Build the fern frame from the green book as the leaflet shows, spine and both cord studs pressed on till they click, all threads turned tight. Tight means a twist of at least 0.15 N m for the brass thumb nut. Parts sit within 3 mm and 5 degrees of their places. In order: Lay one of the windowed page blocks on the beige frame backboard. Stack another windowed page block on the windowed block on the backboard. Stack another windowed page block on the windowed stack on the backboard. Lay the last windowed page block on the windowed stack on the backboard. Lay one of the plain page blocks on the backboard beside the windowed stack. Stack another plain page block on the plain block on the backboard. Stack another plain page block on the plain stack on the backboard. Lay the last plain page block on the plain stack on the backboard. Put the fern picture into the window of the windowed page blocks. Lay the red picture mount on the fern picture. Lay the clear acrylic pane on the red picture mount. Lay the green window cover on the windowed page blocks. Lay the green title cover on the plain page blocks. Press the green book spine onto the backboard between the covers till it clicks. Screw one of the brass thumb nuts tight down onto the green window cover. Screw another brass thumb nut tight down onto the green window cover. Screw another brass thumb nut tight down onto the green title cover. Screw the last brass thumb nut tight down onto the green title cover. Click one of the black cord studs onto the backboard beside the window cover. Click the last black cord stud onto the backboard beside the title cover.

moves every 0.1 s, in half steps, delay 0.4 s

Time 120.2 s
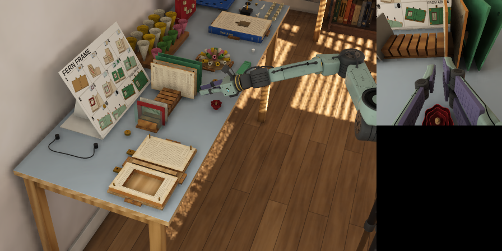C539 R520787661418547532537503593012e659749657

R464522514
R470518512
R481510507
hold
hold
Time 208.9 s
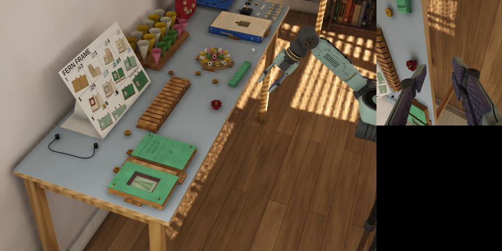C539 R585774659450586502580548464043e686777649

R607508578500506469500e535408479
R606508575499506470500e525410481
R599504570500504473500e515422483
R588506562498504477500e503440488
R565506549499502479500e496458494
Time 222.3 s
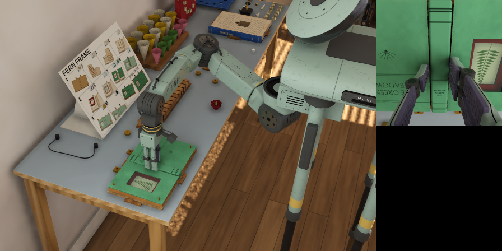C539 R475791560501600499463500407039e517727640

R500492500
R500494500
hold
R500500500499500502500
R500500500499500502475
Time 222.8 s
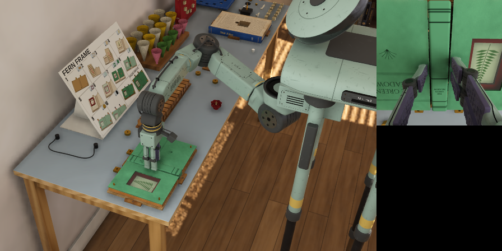C539 R475790560501600500463500407039e517727640

R500500500
hold
hold
hold
hold
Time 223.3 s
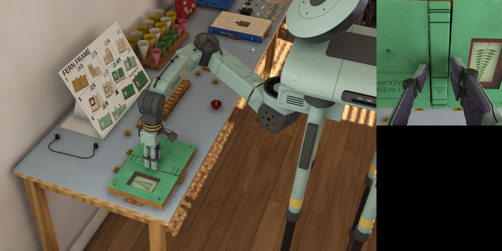C539 R475789560500600500463500407036e518726640

hold
R500506500e501494498
R500514500
R500516500
R500514500
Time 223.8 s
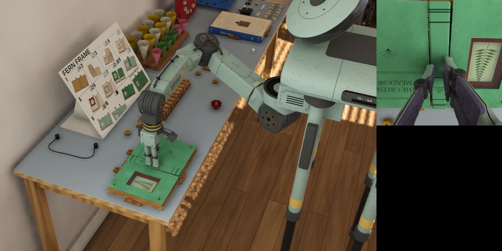C539 R475789560500600500463500407014e518726640

R500514500
R500518500
R500522500
R500524500
R500528500
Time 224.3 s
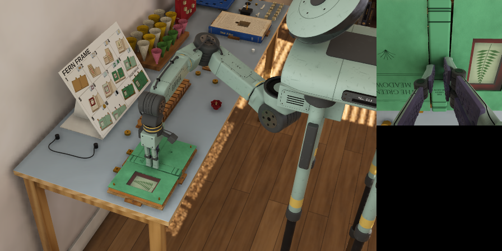C539 R475791560500600500463500407014e517726640

R500532500
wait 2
R498516504501490498524
R497496507501478498500
R490472515500462500500
R484452523499448502500e513492511
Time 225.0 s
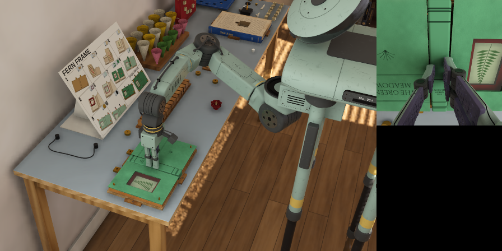C539 R475791560500600500463500407014e517727640

R477460538499440502500
R470484552500436500500
R463498562500434500500
R463500562500434500500e514524522
R465500563502432501500e512518517
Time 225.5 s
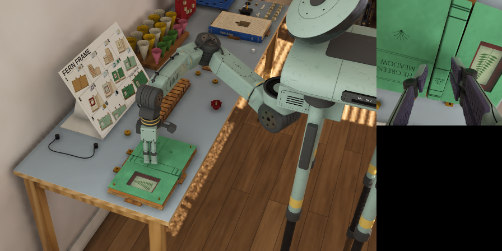C539 R472785564500600500493500400038e519727641

R463500562502432501500e512518517
R462502564500432500500e512522517
R463500562500432500500e509520513
R463500562502432501500e508516511
R463500562502432501500e505510507
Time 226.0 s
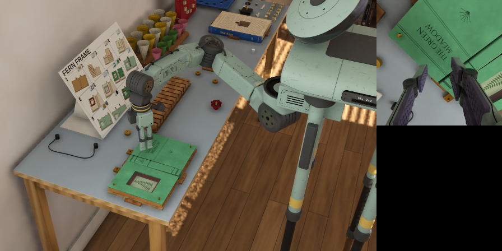C539 R463784580500600500550500414038e522732647

R465502563502434501500
R466502561500436500500
R470504548499446502500
R477506538501454503500
R483514530502460501500e503508504
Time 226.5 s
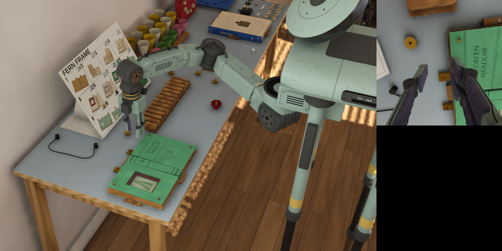C539 R454784596501600500590499457038e524737650

R486520524500466500500e499508502
R489520519500470500500e501510503
R491518514502476501500e498506499
R494510508e500506500
R497504501500496500500e500502500
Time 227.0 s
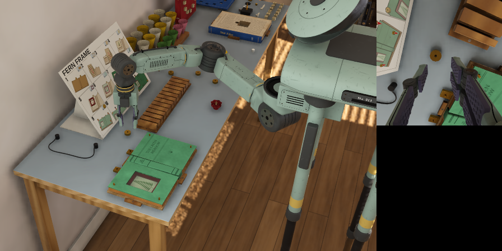C539 R447786608501600499600499503038e525741651

R500500500
hold
R500502500
R501518498
R502536496
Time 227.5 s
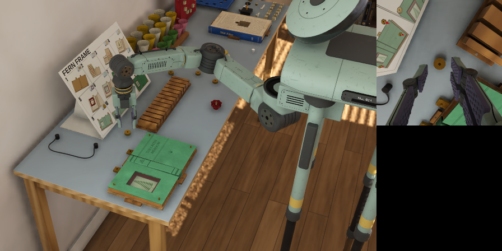C539 R446789610501600500599499514038e525742651

R501546498
R500540500
R500524500
hold
hold
R502498501499500502481
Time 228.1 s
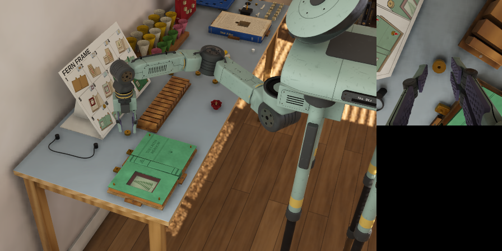C539 R446796610501600500599499514038e525747652

hold
R500500500
hold
hold
hold
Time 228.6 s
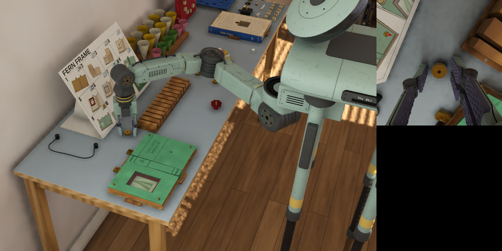C539 R446798609500600500599500514038e525748652

hold
R500500500500500500496
hold
hold
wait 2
R499486497500488500500
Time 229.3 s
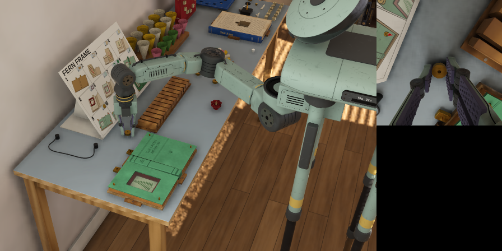C539 R446798609500600499599500514022e525748652

R500466491500476500500
R499444484502460501500e490466489
R499432475503448499500e485460481
R499438460501438498500e478468476
R497454441498434499500e472478471
R497474423500432500500e466488466
R496490407500432500500e462490459
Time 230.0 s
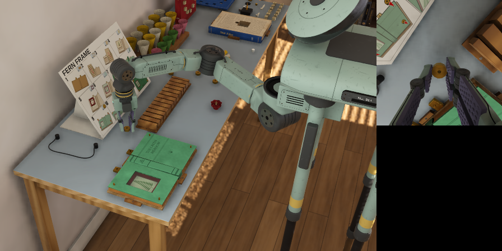C539 R446788606500600500592500540022e523742650

R496500403500434500500e464478456
R496502403500432500500e464476451
R498500403500432500500e464492451
R497500401498430499500e460502445
R496500403498432499500e460502441
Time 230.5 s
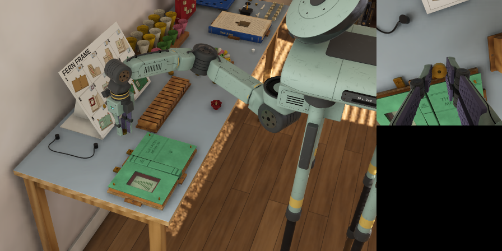C539 R445781586500600500552499585022e515737640

R496500403499432502500
R496498403499432502500
R497500405500434500500
R498500412500440500500e471500435
R496500420497444501500e476496440
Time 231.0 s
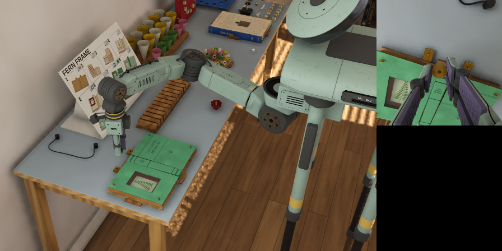C539 R444781560500600500493500600022e504736625

R498498439497458501500
R499500462500472500500
R500502482500486500500
R499500493
hold
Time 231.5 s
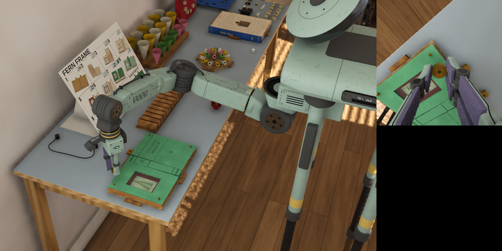C539 R443781540501600500446500584022e498737611

hold
R498518499
R496536498
R496540498
R496526498499500502500
